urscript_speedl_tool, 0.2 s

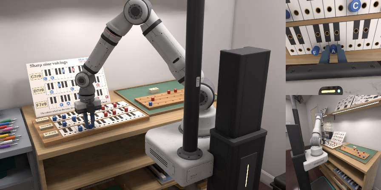R -255 545 1163, 1 100 -1, 86 0 51, 17. Base. Camera 586, -1 33 94, 100 2 0

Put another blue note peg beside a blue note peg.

speedl(in_tool([-0.001, -0.002, 0.003, -0.03, 0.03, 0.00]), a=5)
rq_move(180)
set_base([0.000, 0.000, 0.00])
